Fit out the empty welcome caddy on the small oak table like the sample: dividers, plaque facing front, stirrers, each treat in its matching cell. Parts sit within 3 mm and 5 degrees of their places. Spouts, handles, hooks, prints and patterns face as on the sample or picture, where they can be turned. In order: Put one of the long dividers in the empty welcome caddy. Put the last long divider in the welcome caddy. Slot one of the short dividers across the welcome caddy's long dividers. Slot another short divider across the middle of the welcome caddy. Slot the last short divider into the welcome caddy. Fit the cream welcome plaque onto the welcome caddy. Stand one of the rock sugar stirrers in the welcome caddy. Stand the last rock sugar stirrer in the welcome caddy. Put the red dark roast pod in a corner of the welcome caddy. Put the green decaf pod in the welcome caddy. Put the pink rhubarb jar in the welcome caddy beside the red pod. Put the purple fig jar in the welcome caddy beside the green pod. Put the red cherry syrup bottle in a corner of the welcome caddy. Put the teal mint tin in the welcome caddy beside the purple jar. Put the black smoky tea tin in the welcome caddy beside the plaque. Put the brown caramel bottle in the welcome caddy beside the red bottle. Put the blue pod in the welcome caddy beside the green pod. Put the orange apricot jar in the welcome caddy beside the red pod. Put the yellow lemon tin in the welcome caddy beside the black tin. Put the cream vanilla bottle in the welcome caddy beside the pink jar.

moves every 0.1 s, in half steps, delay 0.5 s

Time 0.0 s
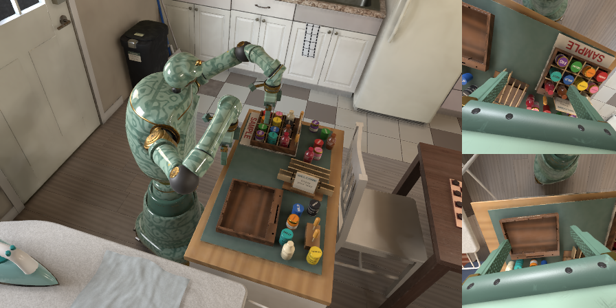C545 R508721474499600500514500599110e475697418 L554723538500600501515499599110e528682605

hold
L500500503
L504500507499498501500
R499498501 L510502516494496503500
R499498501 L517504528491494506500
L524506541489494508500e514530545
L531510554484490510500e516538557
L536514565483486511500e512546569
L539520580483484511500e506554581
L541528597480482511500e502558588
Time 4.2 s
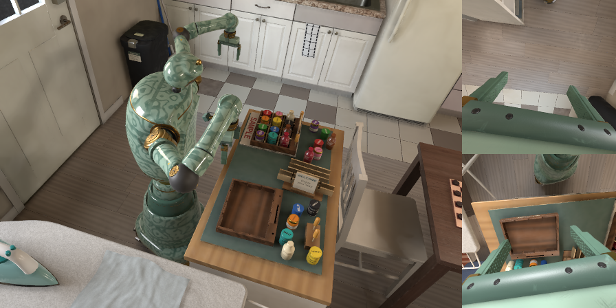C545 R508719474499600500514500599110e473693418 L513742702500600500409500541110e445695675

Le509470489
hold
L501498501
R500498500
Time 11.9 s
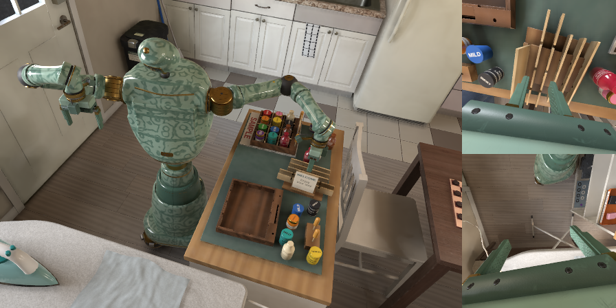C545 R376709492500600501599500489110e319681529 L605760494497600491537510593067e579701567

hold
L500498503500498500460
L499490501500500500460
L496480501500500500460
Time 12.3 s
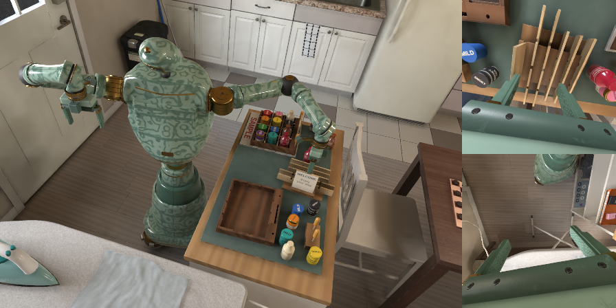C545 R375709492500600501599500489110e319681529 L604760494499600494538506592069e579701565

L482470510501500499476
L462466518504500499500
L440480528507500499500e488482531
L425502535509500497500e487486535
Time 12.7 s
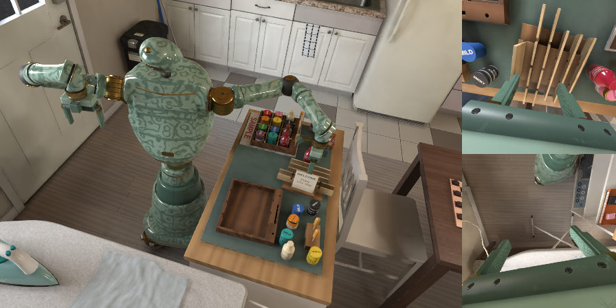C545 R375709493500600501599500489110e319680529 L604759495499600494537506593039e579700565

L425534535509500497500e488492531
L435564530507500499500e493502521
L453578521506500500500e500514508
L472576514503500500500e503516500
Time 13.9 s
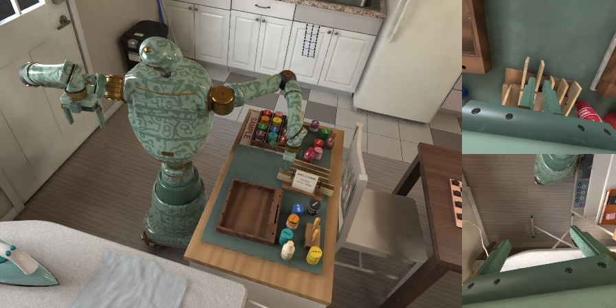C545 R375709493500600501599500489110e319680529 L581774505502600502538497593015e576699574

L501508501
L501518501499500501500
L500528503
L500528503499500501500
L500520500
L500510500
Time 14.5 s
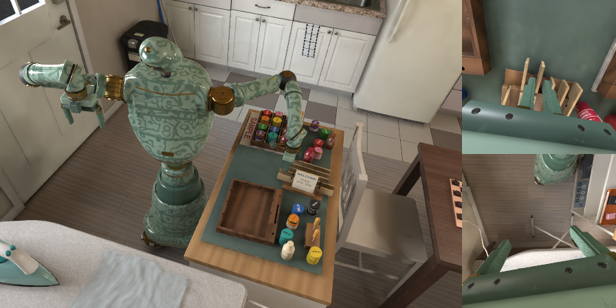C545 R375709493500600501599500489110e319680529 L581775505502600502538497593015e576699573

hold
hold
L500500500500500500485
L500500500
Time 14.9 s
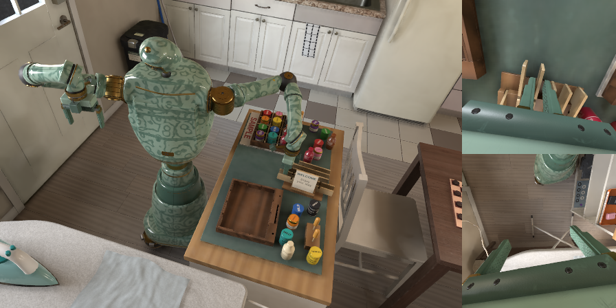C545 R375709493500600501599500489110e319680529 L581780505501600501538498593015e577701573

hold
hold
hold
hold
L499488501
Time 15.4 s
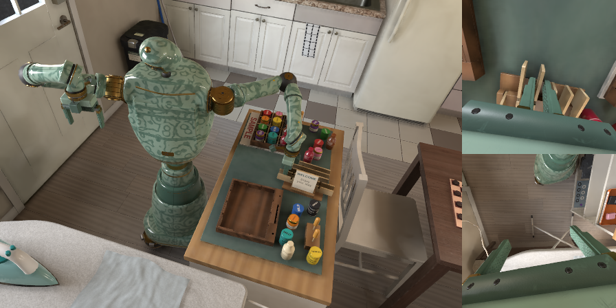C545 R375709493500600501599500489110e319680529 L581781505501600501538498593004e577701573

L499474501
L500456500e496496510
L500438500500502500500
L499420499500504500500
L494410497500506500500
L487402490500514500500e493472501
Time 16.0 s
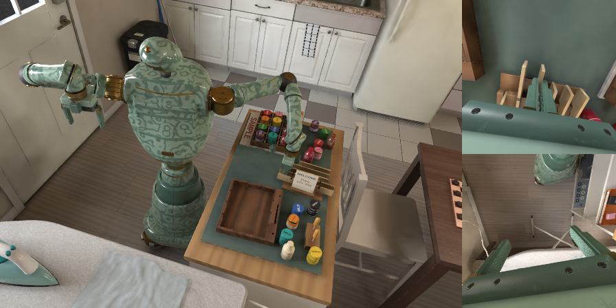C545 R376709493500600501599500489110e319680529 L581779505501600501538498593004e576700573

L482402484500522500500e497478491
L473420476500534500500e504484479
L462442467500548500500e510492465
L451478456500562500500e519512454
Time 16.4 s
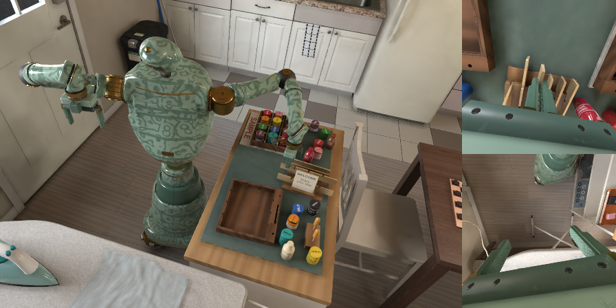C545 R376709493500600501599500489110e319680529 L581765505501600501539499592004e575695576

L443510447500572500500e525530439
L440536444501576499500e526540432
L438548443500578497500e523544427
L437554444499580499500e516540422
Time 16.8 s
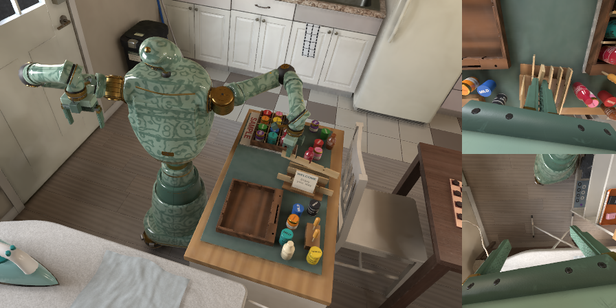C545 R375709493500600501599500489110e319680529 L577746501502600501557498582004e575692572

L438554446500576500500e512538424
L444556451500568500500
L454556459499558499500
L466554471497540500500
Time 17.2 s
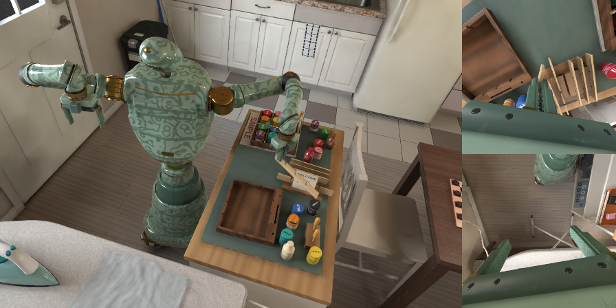C545 R375709493500600501599500489110e319680529 L565750490503600501591497542004e581699558

L480550483499524501500
L493536493500510500500
L499524499
hold
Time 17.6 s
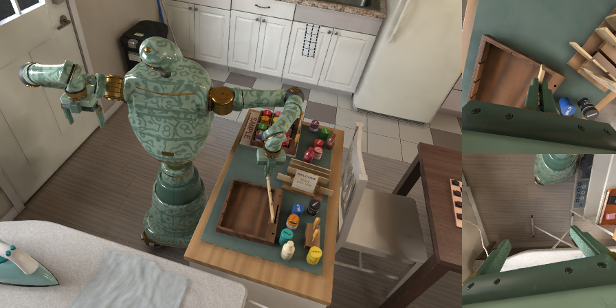C545 R375709493500600501599500489110e319680529 L552762478503600500599497489004e582706543

L500502503
hold
hold
L500500500
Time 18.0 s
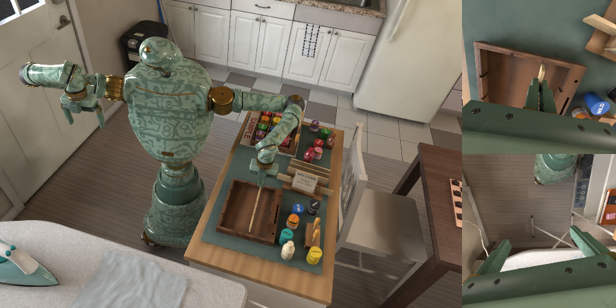C545 R375709493500600501599500489110e319680529 L549771475503600499596497473004e582708539

hold
L501500501
L501504501500500503500
L504506501
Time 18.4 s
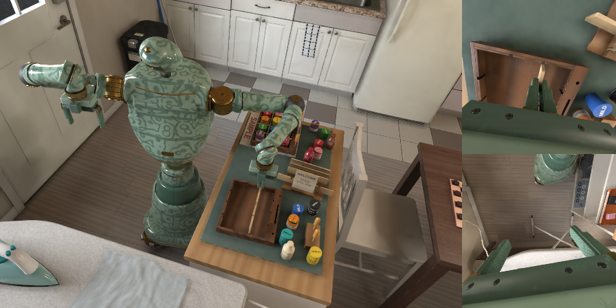C545 R375709493500600501599500489110e319680529 L549772475503600499596497474004e582708539

L504508501501500504500
L504508501
L503508500
L501506501
hold
L499502501
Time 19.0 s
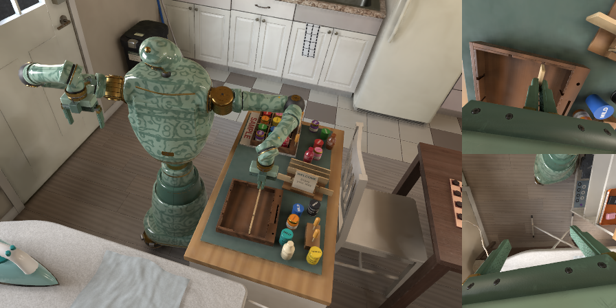C545 R375709493500600501599500489110e319680529 L549773475501600499596499473004e582708539

hold
L497500500
hold
L500500500
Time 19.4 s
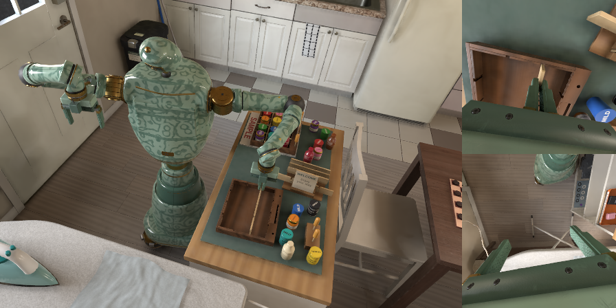C545 R375709493500600501599500489110e319680529 L549775475500600500596500473004e582708539

L501500499500500500500
L503502500
L501506501
L499514501
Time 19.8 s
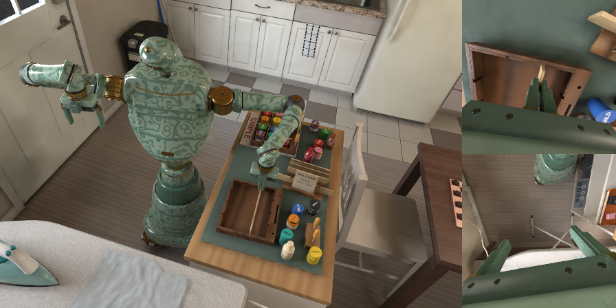C545 R375709493500600501599500489110e319680529 L549775475500600500596500474004e582708539

L499522501
L500524500
L500520500
L500512500
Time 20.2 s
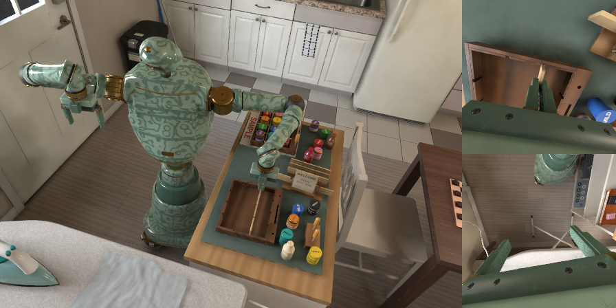C545 R375709493500600501599500489110e319680529 L549776475500600500596500474004e582708539

hold
hold
hold
L500504500500500500510
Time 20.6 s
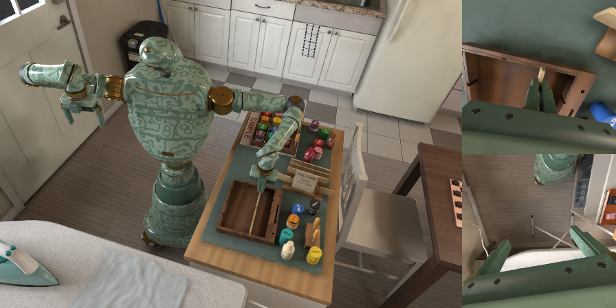C545 R375709493500600501599500489110e319680529 L549780475500600500596500474004e582709538

hold
hold
hold
L500492503
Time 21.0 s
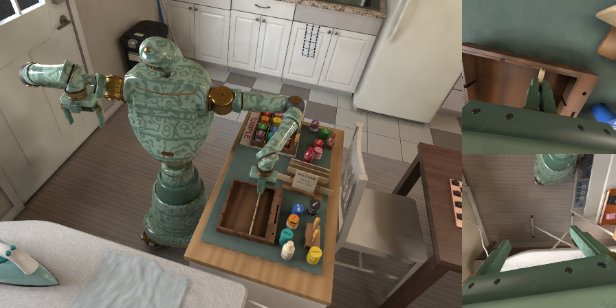C545 R375709493500600501599500489110e319680529 L549781475500600500596500474004e582709538

L500484503
L504474504500492500500
L513464510500482500500
L525464520501466499500
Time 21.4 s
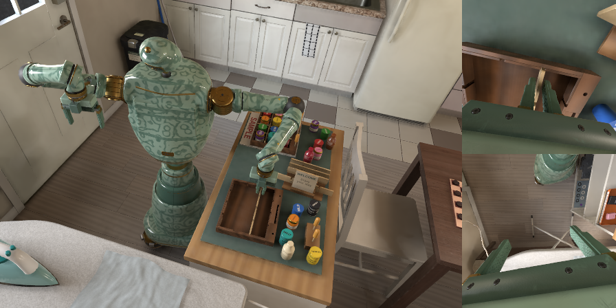C545 R375709493500600501599500489110e319680529 L549782475500600500596500474014e582709538

L538472530501448499500e501484544
L546482539501432499500e499482554
L552488542501424499500e497474557
L555490544501420499500e494472557
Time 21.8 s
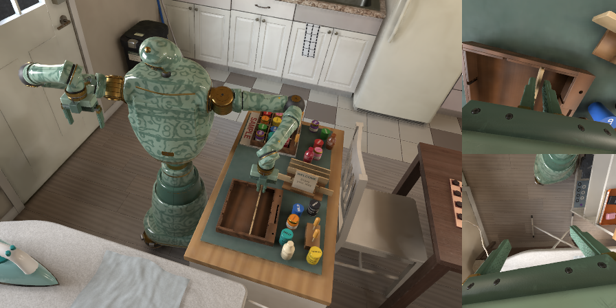C545 R375709492500600501599500489110e319680529 L550776476500600500598500480014e582708540

L555492544500420497500e491472554
L555494544500420497500e490474552
L555494544500422497500e487474547
L549498539500432500500e488478539
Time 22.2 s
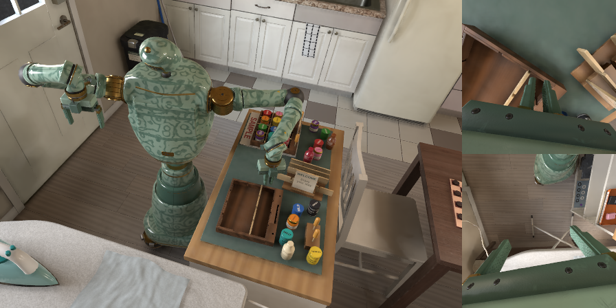C545 R375709493500600501599500489110e319680529 L560772484501600501597498526014e582703551

L539506532500444500500e491484528
L527510521499460499500
L514512511500478497500
L506510506501492499500
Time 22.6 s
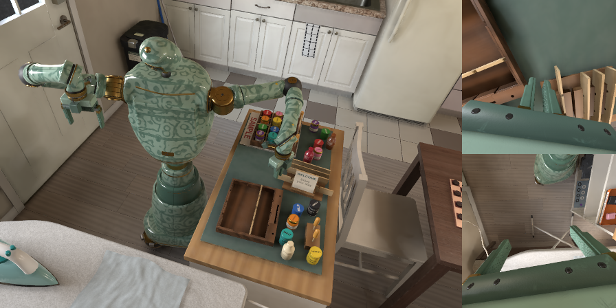C545 R375709493500600501599500489110e319680529 L571771493502600502566497575014e579697562

hold
hold
hold
L500502500499500501500
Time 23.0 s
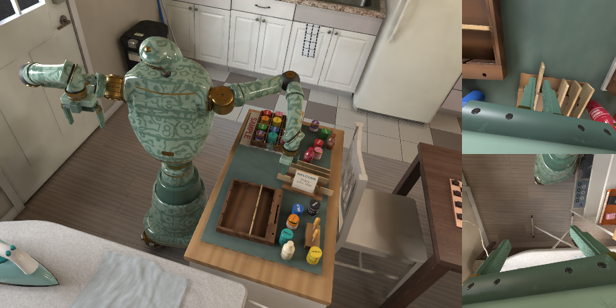C545 R375709493500600501599500489110e319680529 L578772498503600502539497592014e578695566

L503506500
L506512500497500503500
L503520500
L503524500499498501500
L501526499
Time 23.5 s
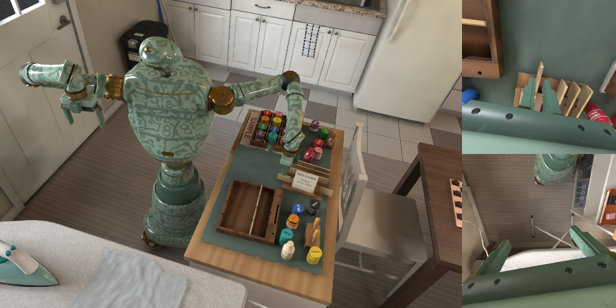C545 R375709493500600501599500489110e319680529 L578773499502600503539497592014e578695566

L500520500499500501500
L500514500
hold
hold
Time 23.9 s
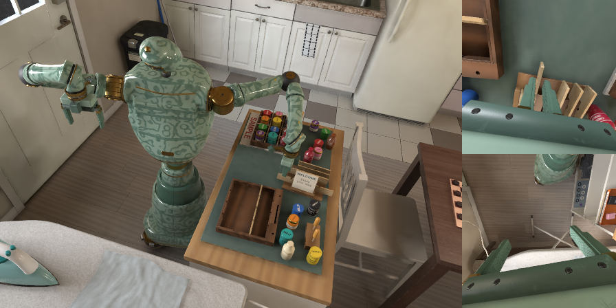C545 R375709493500600501599500489110e319680529 L578777498501600501538499592014e578696566

hold
L500500503499500499486
hold
L500500500500500500500
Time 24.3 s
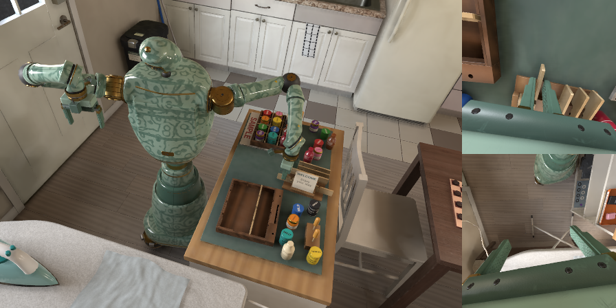C545 R375709493500600501599500489110e319680529 L579781498500600501538500593014e579697565

hold
hold
hold
L499488501
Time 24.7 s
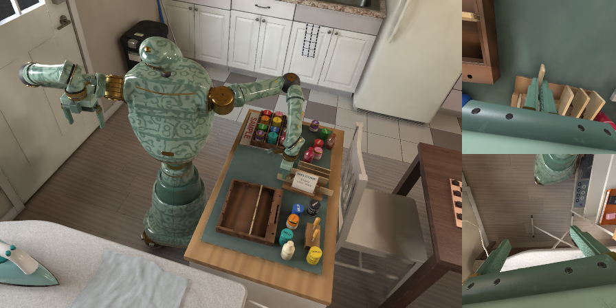C545 R375709493500600501599500489110e319680529 L579781498500600500538500593004e579697565

L499474501e497502508
L501454501
L501436501
L499420501
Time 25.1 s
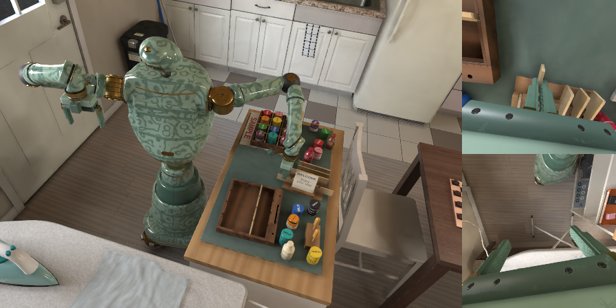C545 R375709493500600501599500489110e319680529 L579781498500600500538500593004e579697565

L497414500e490476513
L497412500500502500500e490478510
L494416497500506500500e491478506
L479432493500518500500e496482496
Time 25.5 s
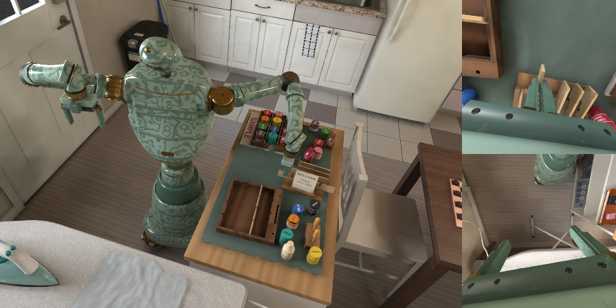C545 R375709493500600501599500489110e319680529 L579772498500600500538500593004e577695568

L463452485500534500500e502492487
L442482478501554499500e510510473
L425508470501568499500e519526459
L416530465500576497500e523536449
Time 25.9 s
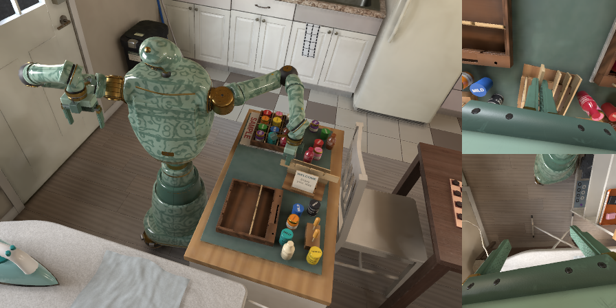C545 R375709493500600501599500489110e319680529 L578753498501600500540500592004e575690570

L414542464499580499500e523542438
L413546465500580500500e521544430
L413548465500578500500e515544421
L416550465500576500500e508546414
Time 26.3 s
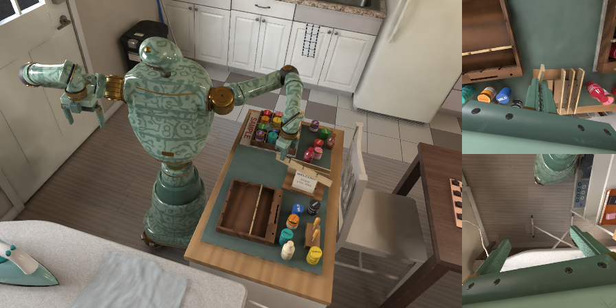C545 R375709493500600501599500489110e319680529 L566748494501600500570499572004e577691565

L421550468500572500500e504546418
L438548477499558499500
L456544484499540499500
L475534491500522500500
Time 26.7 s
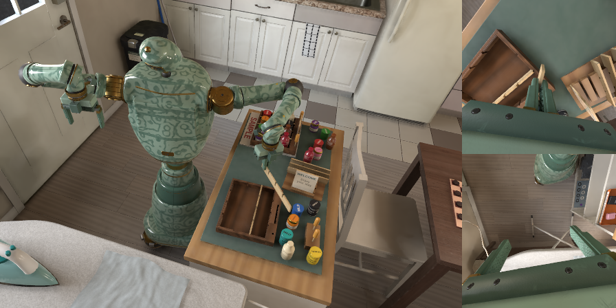C545 R375709493500600501599500489110e319680529 L548758486502600499598498520004e582700550

L490522496
L499510501
L501502501
hold
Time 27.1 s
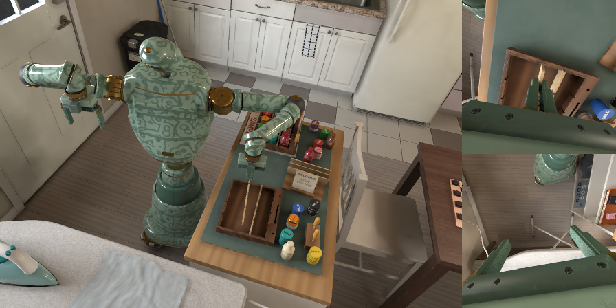C545 R375709493500600501599500489110e319680529 L534769480502600499597497477004e582709535

hold
hold
hold
hold
